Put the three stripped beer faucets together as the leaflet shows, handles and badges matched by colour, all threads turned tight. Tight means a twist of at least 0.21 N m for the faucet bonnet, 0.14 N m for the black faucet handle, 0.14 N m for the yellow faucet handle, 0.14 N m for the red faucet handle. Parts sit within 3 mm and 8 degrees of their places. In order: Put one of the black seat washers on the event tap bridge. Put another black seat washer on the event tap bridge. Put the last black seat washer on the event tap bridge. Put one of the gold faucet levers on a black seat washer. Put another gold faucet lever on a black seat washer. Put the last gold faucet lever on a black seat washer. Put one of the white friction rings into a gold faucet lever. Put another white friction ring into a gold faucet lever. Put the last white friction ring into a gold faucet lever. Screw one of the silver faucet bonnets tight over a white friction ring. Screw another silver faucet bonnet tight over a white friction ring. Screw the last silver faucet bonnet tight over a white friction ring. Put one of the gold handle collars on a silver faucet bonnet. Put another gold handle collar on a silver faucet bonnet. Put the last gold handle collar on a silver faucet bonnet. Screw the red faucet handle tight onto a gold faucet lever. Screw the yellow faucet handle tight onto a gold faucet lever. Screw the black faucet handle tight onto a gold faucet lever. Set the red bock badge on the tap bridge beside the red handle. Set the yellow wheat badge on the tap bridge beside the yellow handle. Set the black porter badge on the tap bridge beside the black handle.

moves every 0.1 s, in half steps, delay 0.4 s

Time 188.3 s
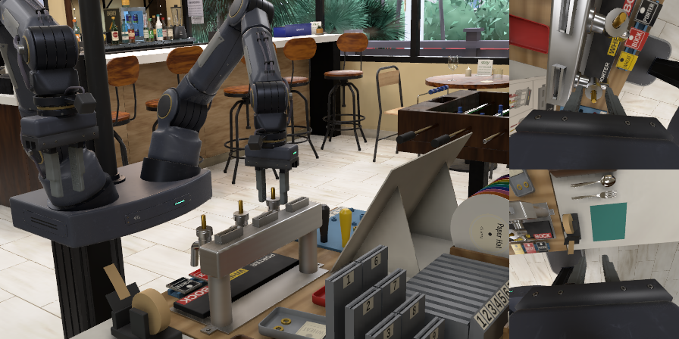C514 R424566493500600500437500423030e385485557 L509601579500600500407500537042e500499643

L500498503500384500500
L500500503500386500500
L499500501500384500500
L497498503500384500500e473494482
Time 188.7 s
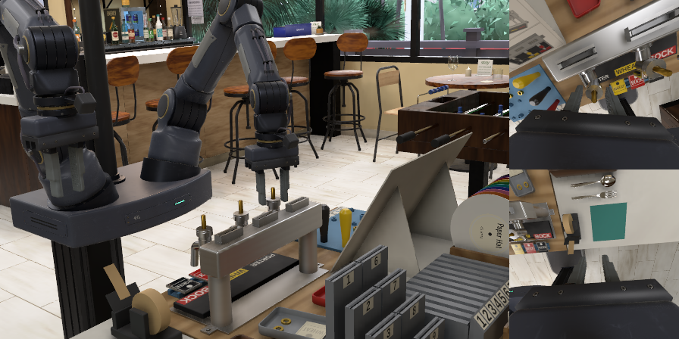C514 R424566493500600500437500423030e385485557 L509601578500600500412500452042e493496639

L499498504500386500500
L500500503500386500500
L499500501500384500500
L499498501500386500500
